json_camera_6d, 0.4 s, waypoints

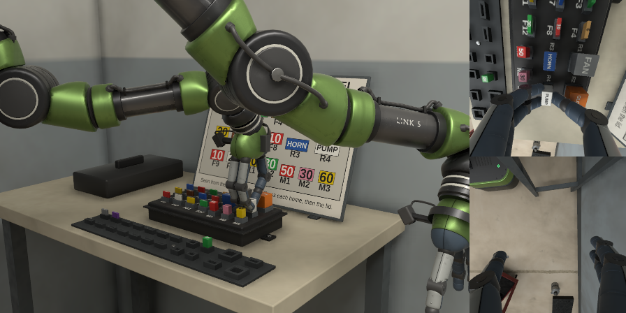R 308 208 750, 1 98 22, 66 -17 73, 126, tips 0 -75 146, 12 74 147, -12 74 147. L 30 86 1020, 0 98 21, 63 -16 76, 8, tips 0 12 143, 12 -14 146, -12 -14 146. Base. Camera 376, -1 -98 -22
{"right": {"position": [0.308, 0.208, 0.750], "rotation": [-0.754, -0.134, 0.643, 0.656, -0.171, 0.735], "gripper": 0.126, "thumb": [0.000, -0.075, 0.146], "index": [0.012, 0.074, 0.147], "middle": [-0.012, 0.074, 0.147]}, "left": {"position": [0.030, 0.086, 1.020], "rotation": [-0.776, -0.127, 0.618, 0.631, -0.164, 0.759], "gripper": 0.008, "thumb": [0.000, 0.012, 0.143], "index": [0.012, -0.014, 0.146], "middle": [-0.012, -0.014, 0.146]}, "base": [0.000, 0.000, 0.000]}

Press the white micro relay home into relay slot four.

{"right": {"position": [0.308, 0.208, 0.751], "rotation": [-0.754, -0.133, 0.643, 0.656, -0.171, 0.735], "gripper": 0.126, "thumb": [0.000, -0.075, 0.146], "index": [0.012, 0.074, 0.147], "middle": [-0.012, 0.074, 0.147]}, "left": {"position": [0.030, 0.082, 1.020], "rotation": [-0.776, -0.131, 0.617, 0.631, -0.165, 0.758], "gripper": 0.000, "thumb": [0.000, -0.014, 0.128], "index": [0.012, 0.010, 0.135], "middle": [-0.012, 0.011, 0.134]}, "base": [0.000, 0.000, 0.000]}
